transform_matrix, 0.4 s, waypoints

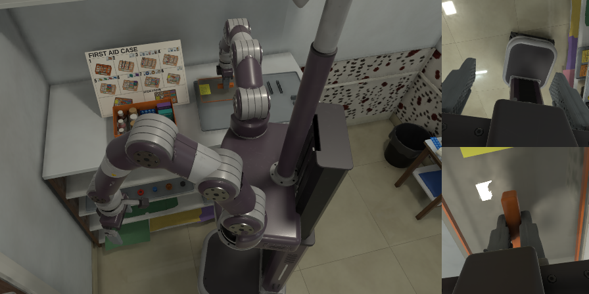R 180 -662 58, 0 1 -100, 27 -96 -1, 15. L 419 178 212, 0 0 -100, 0 -100 0, 94. Base. Camera 93 567 1168, 5 -60 -80, -99 -11 2
right matrix: 0.962 0.273 -0.002 0.180 0.273 -0.962 0.006 -0.662 0.000 -0.007 -1.000 0.058; gripper: 0.015
left matrix: 1.000 0.000 -0.002 0.419 0.000 -1.000 0.003 0.178 -0.002 -0.003 -1.000 0.212; gripper: 0.094
base: 0.000 0.000 0.000

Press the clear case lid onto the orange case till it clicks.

right matrix: 0.962 0.273 -0.002 0.179 0.273 -0.962 0.012 -0.655 0.002 -0.012 -1.000 0.136; gripper: 0.006
left matrix: 1.000 0.000 -0.001 0.420 0.000 -1.000 0.002 0.179 -0.001 -0.002 -1.000 0.212
